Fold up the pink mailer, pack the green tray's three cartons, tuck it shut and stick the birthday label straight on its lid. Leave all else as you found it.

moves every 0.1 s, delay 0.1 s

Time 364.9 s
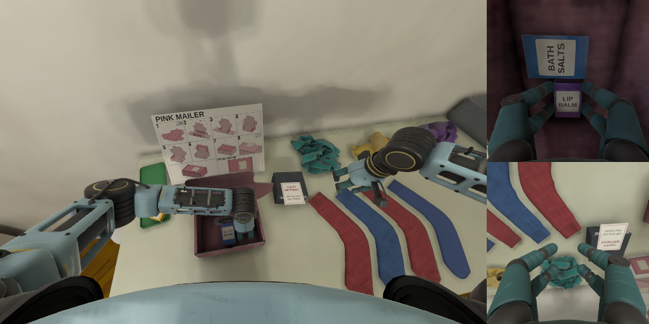C555 R580619314500598517400500500028t519478631i519522631m481522631r481478631e628553246 L501665295500600500482500598035t519526630i519474631m481474631r481526631e426593287 E500554

L499500499
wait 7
Li500513497m500513497
Lt500496500i500506499m500506499r500494499
Lt500501500i500499500m500499500r500501500
Lt500502500i500498500m500498500r500503500
L499500499t500504500i500496500m500496500r500504500
Lt500504500i500496500m500496500r500504500
hold
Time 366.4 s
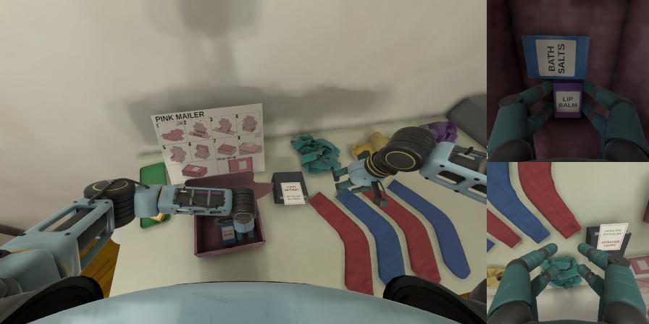C555 R580619314500598517400500500028t519478631i519522631m481522631r481478631e628553246 L500665295500600500482500598042t519530631i519471631m481471631r481530631e426593287 E500554

Lt500502500i500497500m500497500r500503500
Lt500502500
hold
Lm500499500
L499486499
L499466499
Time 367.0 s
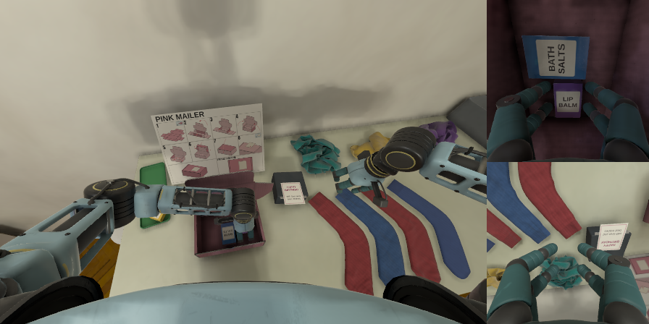C555 R580619314500598517400500500028t519478631i519522631m481522631r481478631e628553246 L500664294500600500482500598048t519532631i519468631m481468631r481532631e426593287 E500554

L499448499
L497440499t500501500i500498500m500498500r500502500
L486448494500496500500t500507500i500492500m500492500r500507500
L469464488500491500500r500507500
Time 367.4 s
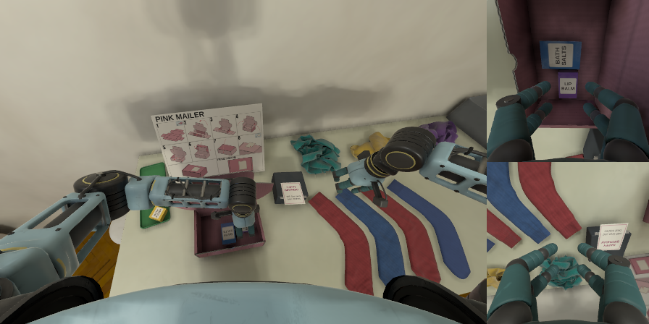C555 R580619314500598517400500500028t519478631i519522631m481522631r481478631e628553246 L499646294500600500481500598051t519534631i519466631m481466631r481534631e423587290 E500554

L452480482500486500500
L442490479499483500500
L437495476499481501500
L436496476499481501500
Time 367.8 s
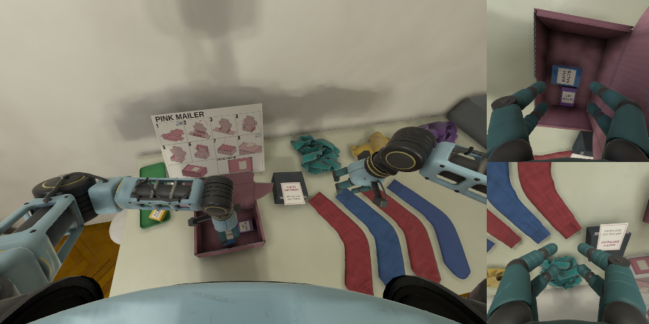C555 R580619314500598517400500500028t519478631i519522631m481522631r481478631e628553246 L485641289501600500466500594062t519539631i519461631m481461631r481539631e411585286 E500554

L436497476496481503500
L436498478491481505500
L436499480487481506500
L435500484484481504500
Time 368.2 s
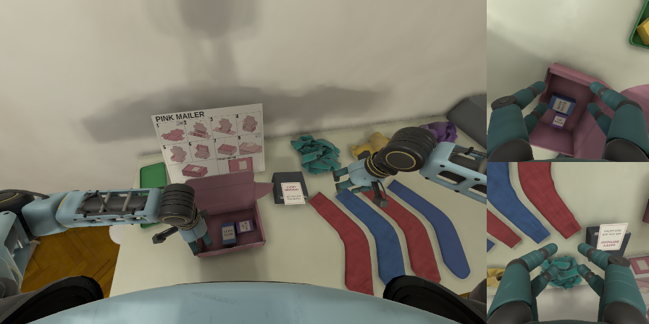C555 R581619314500598517400500500028t519478631i519522631m481522631r481478631e628553246 L464640281498600495446504584062t519539631i519460631m481460631r481539631e392579273 E500554

L434501487487480501500
L432503490491480498500
L434504494499480497500
L437504499505481498500
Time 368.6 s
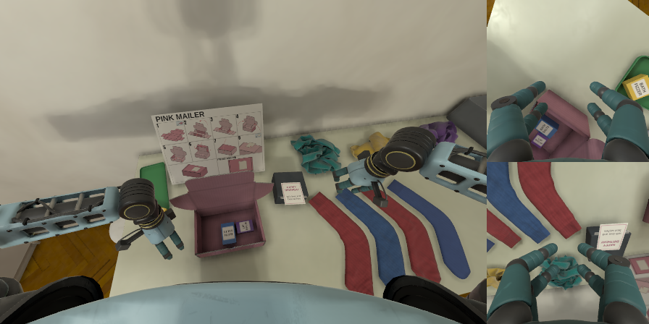C555 R581619314500598517400500500028t519478631i519522631m481522631r481478631e628553246 L439641277503598481427515566062t519539631i519460631m481460631r481539631e376562250 E500554

L447505509511481501500
L459507523514482505500
L472510538513482506500
L482512552510481505500
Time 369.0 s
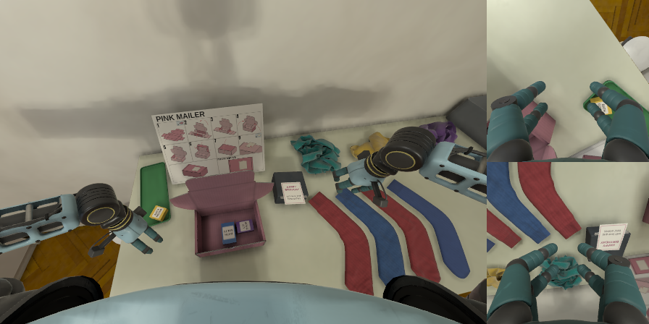C555 R581619314500598517400500500028t519478631i519522631m481522631r481478631e628553247 L423644284502600495414505550062t519539631i519460631m481460631r481539631e373553240 E500554

L488513560506480503500
L492513563503480502500
L495510551501485501500
L498505530
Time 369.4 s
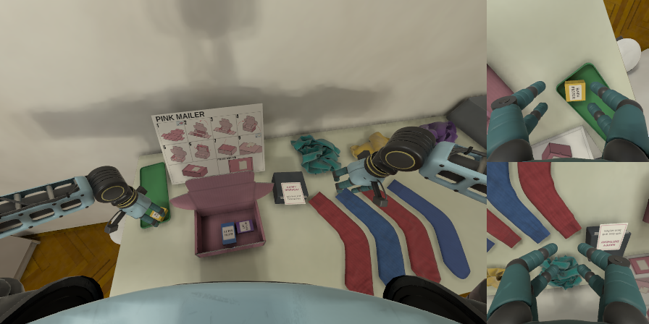C555 R581619314500598517400500500028t519478631i519522631m481522631r481478631e628553246 L420648303500600499405500530062t519539631i519460631m481460631r481539631e376561250 E500554

L500501512501496500500
hold
hold
hold
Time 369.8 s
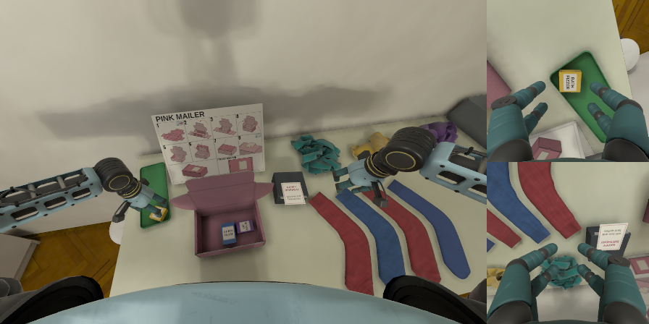C555 R581619314500598517400500500028t519478631i519522631m481522631r481478631e628553246 L419649307500600500404500527062t519539631i519460631m481460631r481539631e376562252 E500554

L498513501t500495500i500505500m500505500r500495500
L497526503500499500500t500496500i500506500m500506500r500494500e505510510
L497532503t500496500i500505500m500505500r500496500e506512512
L499529502t500496500i500506500m500506500r500495500
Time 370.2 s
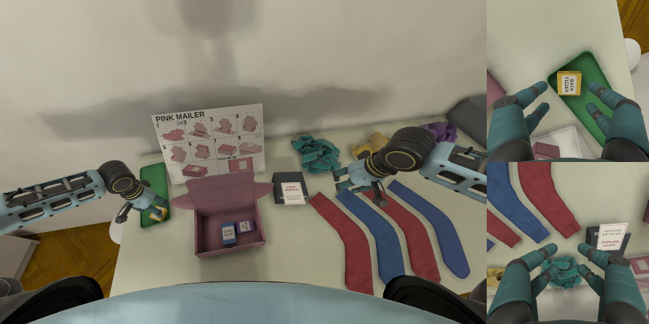C555 R581619314500598517400500500028t519478631i519522631m481522631r481478631e628553246 L419654307500600500403500526055t519536631i519464631m481464631r481535631e377564253 E500554

L499526500t500500501i500501500m500501500r500499500
L500523499t500500501
L500516498t500501500r500501500
L500508499
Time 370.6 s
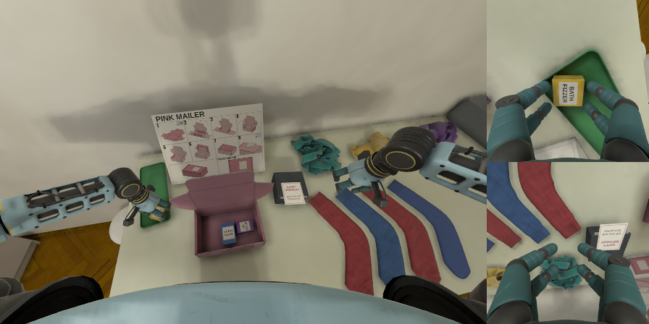C555 R581619314500598517400500500028t519478631i519522631m481522631r481478631e628553246 L419663308500600500403500526052t519535631i519466631m481466631r481533631e379568256 E500554

hold
Lt500494500i500506500m500506500r500494500
Lt500498500i500503500m500503500r500497500
Lt500495499i500508499m500508499r500492499
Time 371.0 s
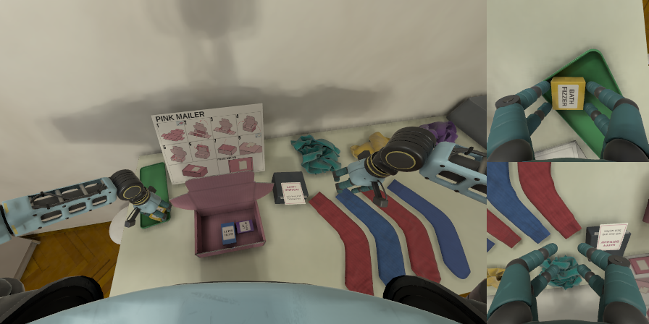C555 R581619314500598517400500500028t519478631i519522631m481522631r481478631e628553246 L418664308500600500403500526048t519532631i519468631m481468631r481532631e379569256 E500554

Lt500495500i500505500m500501500r500499500
Lt500498500i500500501m500499500
Lt500497500i500505500m500505500r500494500
Lt500494499i500512498m500512498r500488498
Lt500491498i500517496m500517496r500484496
hold
Lt500491498i500515496m500515497
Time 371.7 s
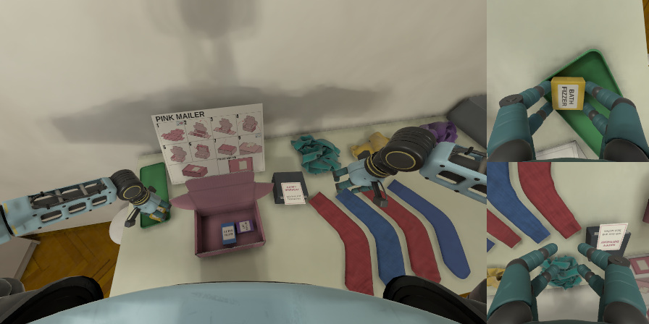C555 R581619314500598517400500500028t519478631i519522631m481522631r481478631e628553246 L418664308500600500403500526042t519529631i519471631m481471631r481529631e379568256 E500554

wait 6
L499499499
hold
hold
hold
L500485499
L500470498
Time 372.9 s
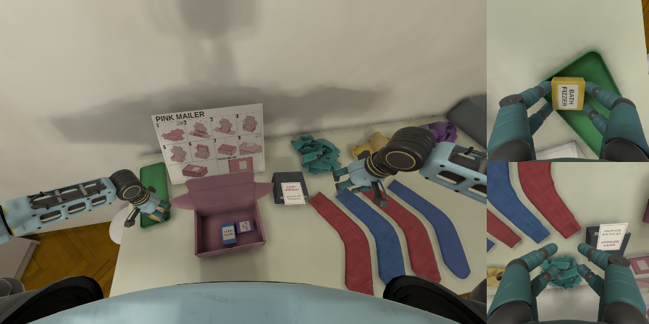C555 R581619314500598517400500500028t519478631i519522631m481522631r481478631e628553246 L418664308500600500403500526042t519529631i519471631m481471631r481529631e379568256 E500554

L501458494500502500500
L504455487500505500500
L508462474500511500500
L511473462500517500500
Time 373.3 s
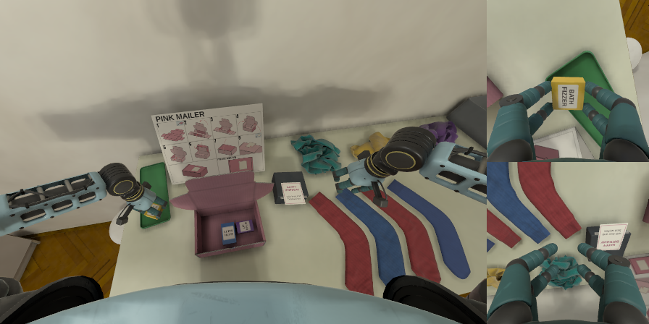C555 R581619314500598517400500500028t519478631i519522631m481522631r481478631e628553246 L419652306500600500404500528042t519529631i519471631m481471631r481529631e377563252 E500554

L513481454500521500500
L516485453499523500500
L521488457496523499500
L527490464494523498500
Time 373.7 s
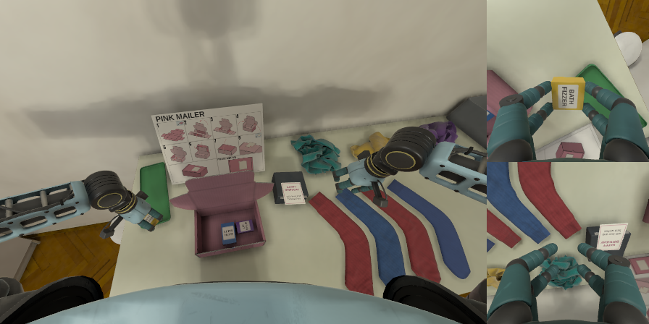C555 R581619314500598517400500500028t519478631i519522631m481522631r481478631e628553246 L424644291500600500414500551042t519529631i519471631m481471631r481529631e374555243 E500554

L536492475491523498500
L543494483490523498500
L549495491492523499500
L552496495495523500500e519534547
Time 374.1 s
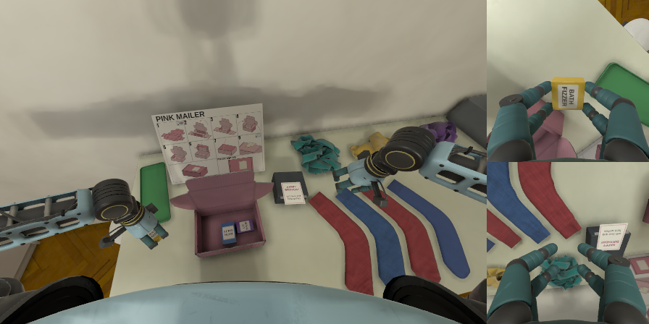C555 R581619314500598517400500500028t519478631i519522631m481522631r481478631e628553246 L434641283501600492428506569042t519529631i519471631m481471631r481529631e375559247 E500554

L553496499500523500500
L553498502504523500500
L552499506508523498500
L551501511510522497500
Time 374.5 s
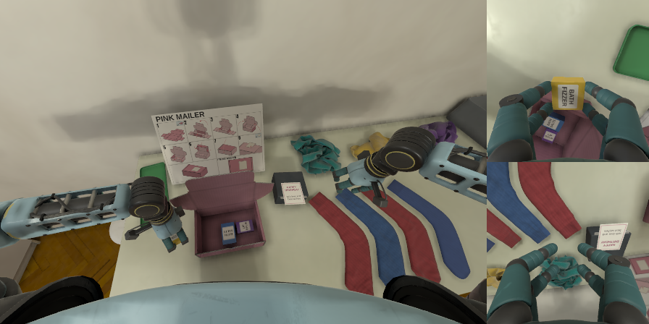C555 R581619314500598517400500500028t519478631i519522631m481522631r481478631e628553246 L451640282498599490450508586042t519529631i519471631m481471631r481529631e382571262 E500554

L550502516508523496500
L547502518505522497500
L533502513502516498500
L517501506
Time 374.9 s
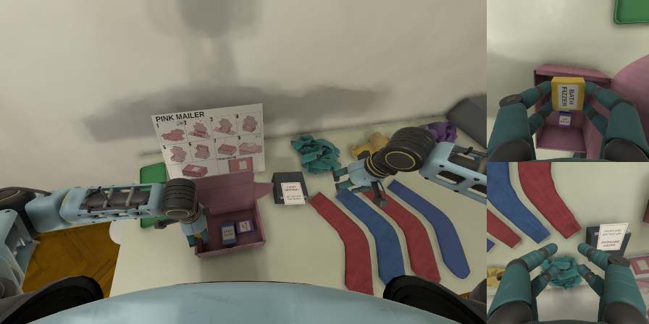C555 R581619314500598517400500500028t519478631i519522631m481522631r481478631e628553246 L470641288500600499477501597042t519529631i519471631m481471631r481529631e397581278 E500554

L505500501
hold
hold
hold
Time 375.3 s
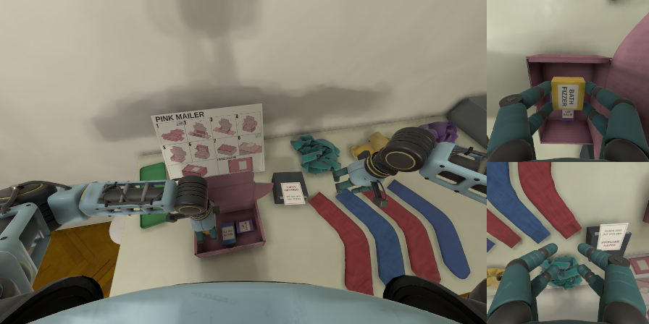C555 R580619314500598517400500500028t519478631i519522631m481522631r481478631e628553246 L473641289500600500482500598042t519529631i519471631m481471631r481529631e398581279 E500554

hold
hold
L498500499
hold
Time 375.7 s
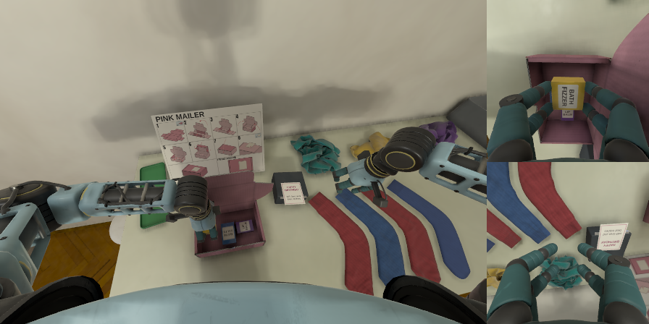C555 R580620314500598517400500500028t519478631i519522631m481522631r481478631e628553246 L473641289500600500482500598042t519529631i519471631m481471631r481529631e397581278 E500554

hold
hold
hold
L500514500
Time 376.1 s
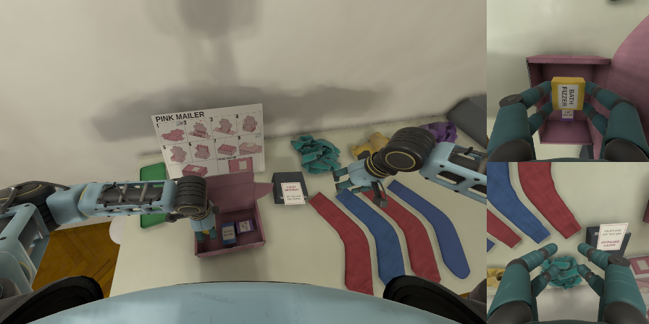C555 R580619314500598517400500500028t519478631i519522631m481522631r481478631e628553246 L473641289500600500482500598042t519529631i519471631m481471631r481529631e397581278 E500554

L501529499
L502540499
L502542499
L501537499501500500500
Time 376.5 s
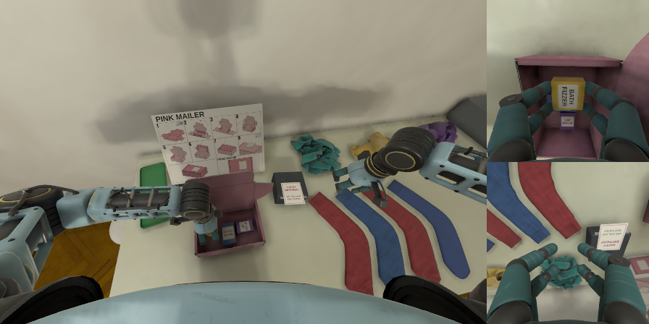C555 R580619314500598517400500500028t519478631i519522631m481522631r481478631e628553246 L473651290500600499482501598042t519529631i519471631m481471631r481529631e398584277 E500554

L500531498
L500526498
L499522499
L499515499
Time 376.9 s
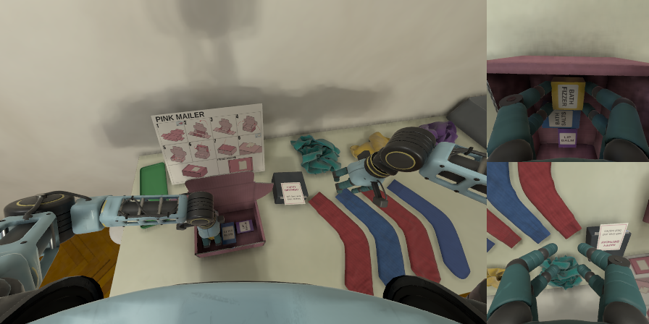C555 R580619314500598517400500500028t519478631i519522631m481522631r481478631e628553246 L474663289500600500481500598042t519529631i519471631m481471631r481529631e401588276 E500554

hold
hold
L499501499
hold
hold
L500500499
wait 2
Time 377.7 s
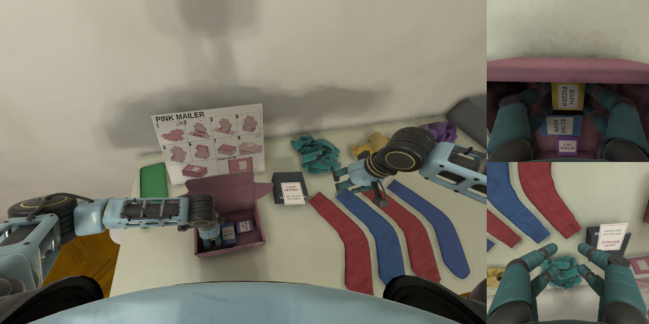C555 R580620314500598517400500500028t519478631i519522631m481522631r481478631e628553246 L474665289500600500481500598042t519530631i519471631m481471631r481529631e401589276 E500554

hold
R495500504503494504500 Lt500495499i500509498m500509498r500491498
R490502510505488508500 Lt500499500i500501500m500501500r500499500
R486503514507483512500 Lt500502500i500498500m500498500r500502500
R485503516508481512500 L499496500t500504500i500496500m500496500r500504500
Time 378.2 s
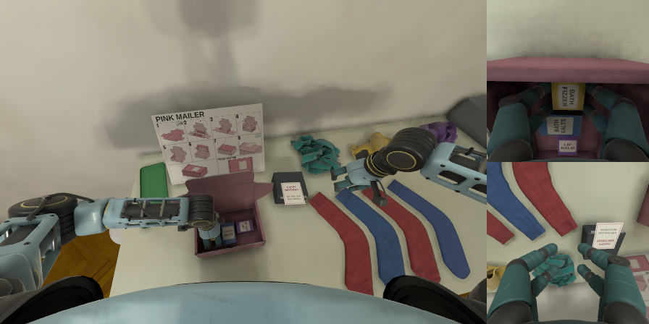C555 R578620316493598520400495492028t519478631i519522631m481522631r481478631e628552245 L474665289500600500481500598044t519531631i519471631m481470631r481530631e401589276 E500554

R485503516509481513500 L499479500t500506500i500494500m500494500r500505500
R485503516510481512500 L499459500i500494500m500494500r500505500
R485503516511482512500 L498445499t500503500m500496500
R486503515511483511500 L496443498i500498500r500502500
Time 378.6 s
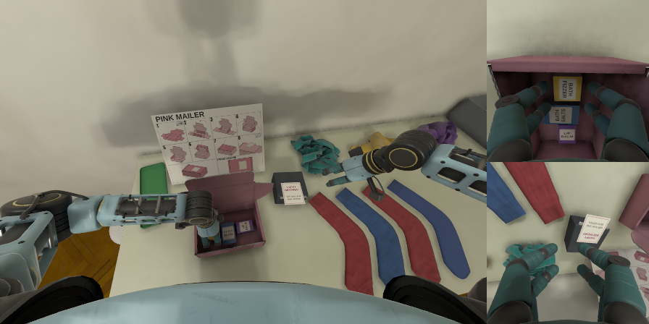C555 R572621323471592527408481466028t519478631i519522631m481522631r481478631e628553245 L474654290500600500481500598055t519536631i519465631m481464631r481536631e399585277 E500554

R490502511508488508500 L497459498e495499496
L498478499e500518484
Le506533474
Le509537469
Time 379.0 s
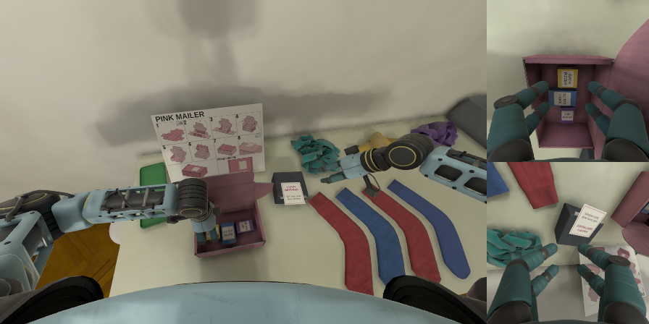C555 R570622326462588529414477455028t519478631i519522631m481522631r481478631e628554246 L473643289500600500482500598056t519537631i519464631m481464631r481536631e398588273 E500554

Le513538466
Le516537464
Le520536463
Le524534462
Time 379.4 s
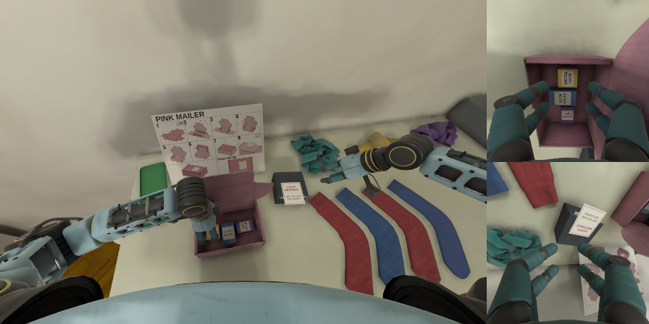C555 R570622326462588529414477455028t519478631i519522631m481522631r481478631e628554246 L473643290501600500482500598056t519537631i519464631m481464631r481536631e401598264 E500554

Le528532461
R499499499501500500500 L497499498t500495500i500505500m500505500r500495500e528528461
R495500504504495503500 L483494497502497496500t500488500i500512500m500512500r500488500e499508464
R490502509508490507500 L466488495503494490500t500488500i500512500m500512500r500488500e465485463
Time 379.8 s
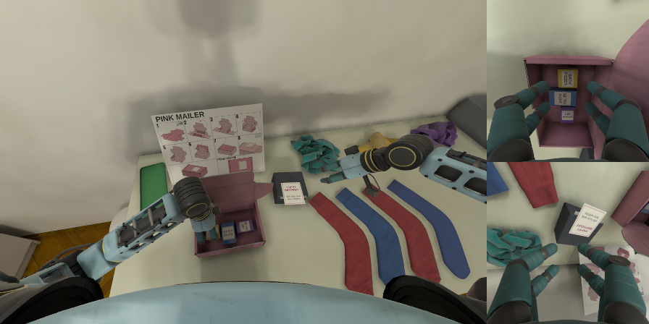C555 R569622326461587530414477454028t519478631i519522631m481522631r481478631e628554246 L472643289502600500481501598048t519532631i519468631m481467631r481533631e410610248 E500554

R485503514512485510500 L450485494500493484500t500495500i500504500m500505500r500495500
R483504516514484511500 L442486493495494481500t500492498i500513497m500513497r500487497
R484503517515484511500 L439487493495495479500t500497500i500504500m500503500r500497500e444442447
R486504517516485510500 L441486494500495477500t500491498i500515496m500514496r500486496e464447434
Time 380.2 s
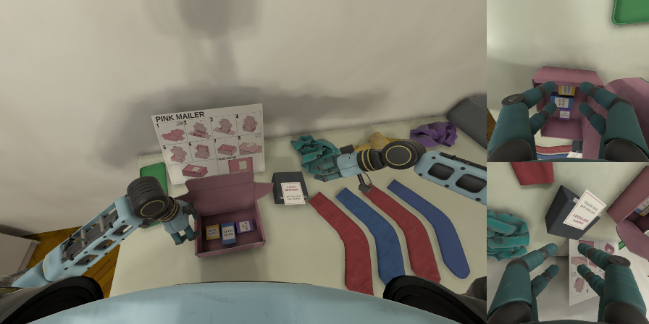C555 R564623332445577533427475436028t519478631i519522631m481522631r481478631e628556249 L455639287523597497474509596027t519522630i519479630m481479630r481521630e390595233 E500554

R486504516516486510500 L441485494507493479500t500500501i500499501m500499501r500501501e491462419
R486504515517487510500 L440486493512491481500t500493498i500511497m500512497r500488497e516479414
R485504516518487510500 L437488491514488485500t500503501i500494502m500495502r500505502e534491419
R486504516518488510500 L434489490514486486500e545503434
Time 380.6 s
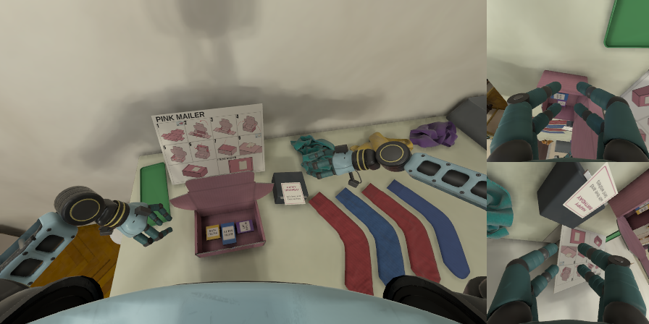C555 R559624338431562536442481421028t519478631i519522631m481522631r481478631e626561253 L436633286546588510467506594016t519518629i519485629m481485629r481515629e392586206 E500554

R489503512513491507500 L435490490511486484500t500504502e546513455
L436490490509487481500i500496501e540521478
L438491491507489479500e527525498
R499500499501500500500 L439491491505491477500e511520510
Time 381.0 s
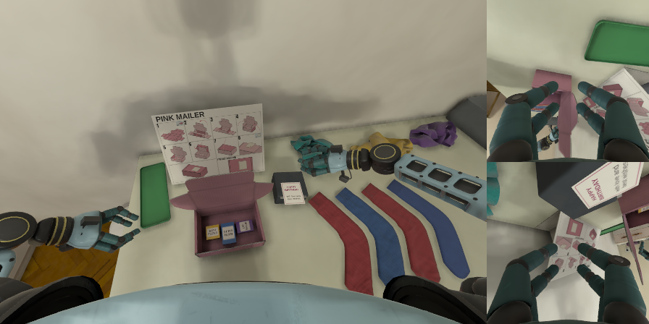C555 R556625341424554536450487415028t519478631i519522631m481522631r481478631e624566256 L414629283560575528454503589027t519522631i519478631m481479631r481521631e405591195 E500554

R500499499 L439491491504492476500e503524524
L441490492503493477500e506535542
L459493494502496483500e508534540
L480497497501498490500e507522528
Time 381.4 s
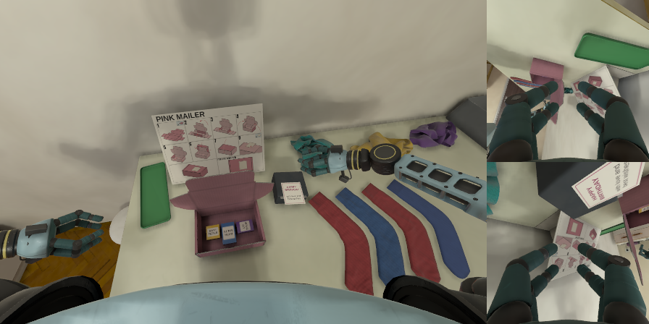C555 R556625341424554537449487415028t519478631i519522631m481522631r481478631e625565256 L394625281574556537449511585027t519522631i519478631m481478631r481522631e407600206 E500554

hold
hold
hold
hold
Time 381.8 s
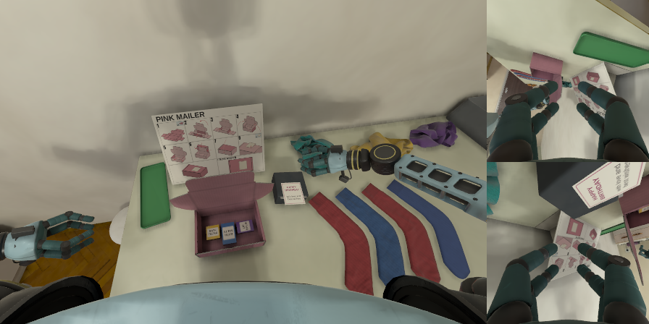C555 R556625341424554537449487415028t519478631i519522631m481522631r481478631e624565256 L393625281575554537449513585027t519522631i519478631m481478631r481522631e407602208 E500554

hold
hold
L502500499
hold
hold
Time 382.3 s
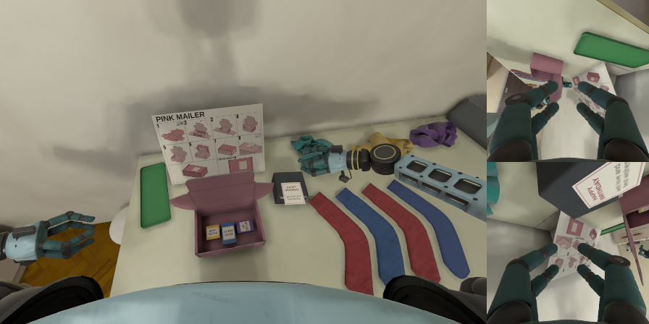C555 R556625341424554537449487415028t519478631i519522631m481522631r481478631e624565256 L393625281576554537449513585027t519522631i519478631m481478631r481522631e407602208 E500554

hold
hold
B497500502
B487499508
B472497517
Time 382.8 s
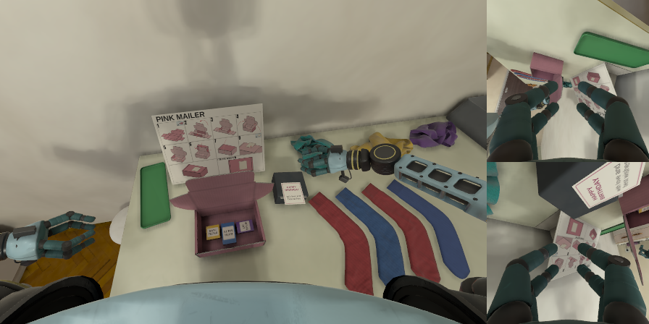C555 R556625341424554537449487415028t519478631i519522631m481522631r481478631e624565255 L394625281576554537449513585027t519522631i519478631m481478631r481522631e408603208 E500554

B458495525
B448494531
B442493534
B442493534
